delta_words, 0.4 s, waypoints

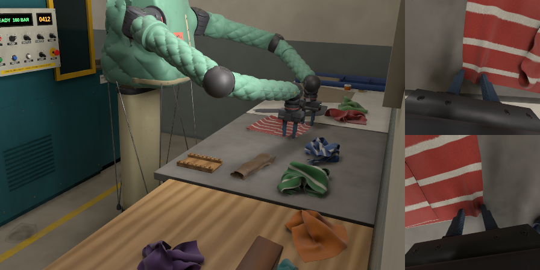R 422 579 1739, 0 100 0, 83 0 -56, 37. L 563 579 1945, -1 100 0, -82 0 57, 37. Base. Camera 1393, 1 32 95, 100 -2 0

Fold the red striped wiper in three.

R left 5 down 3 away 3 tipaway 0 close 8 L left 5 down 3 away 4 tipaway 0 close 8 B500500500
